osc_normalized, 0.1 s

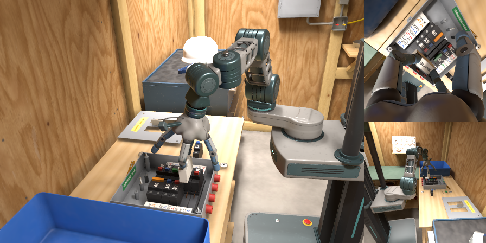R 469 334 179, 23 -3 -97, -9 -100 1, 38, tips 0 -28 156, 98 0 156, 0 29 157, -98 0 156. Base. Camera 331 1069 704, 17 -87 -47, -99 -16 -6

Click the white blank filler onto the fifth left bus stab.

[0.005, 0.026, -0.043, -0.003, 0.001, -0.012, 0.71, 0.000, 0.000, 0.000, 0.000, 0.000, 0.000, 0.000, 0.000, 0.000, 0.000, 0.000, 0.000, 0.000, 0.000, 0.000]
